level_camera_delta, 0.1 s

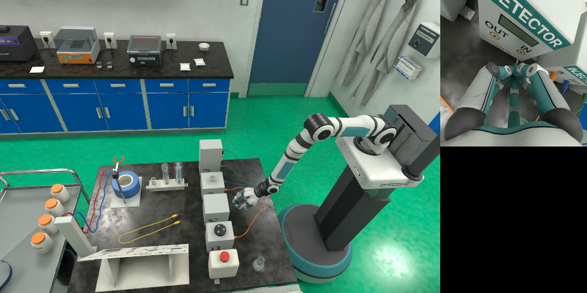R 187 1273 810, -68 73 -3, 18 21 96, 8, tips 0 -12 146, 10 -4 145, 7 9 146, -5 11 146, -11 -5 145. Base. Camera 1330, 5 71 70, 100 -8 0

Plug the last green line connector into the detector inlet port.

R489500499500499499492t500503499i497501498m497496497r501496498l503503498 B500500500
